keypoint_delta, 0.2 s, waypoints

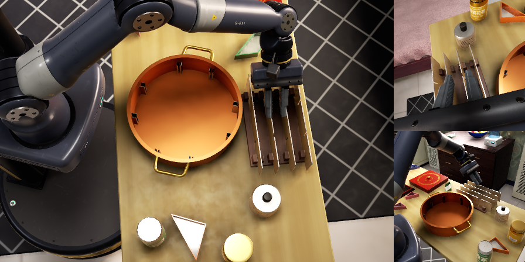R 182 1124 419, 7 73 -68, -99 0 -10, 23. Base. Camera 2042, 0 95 31, 100 0 0

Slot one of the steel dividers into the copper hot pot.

R499509498496499499505499500 B500500500
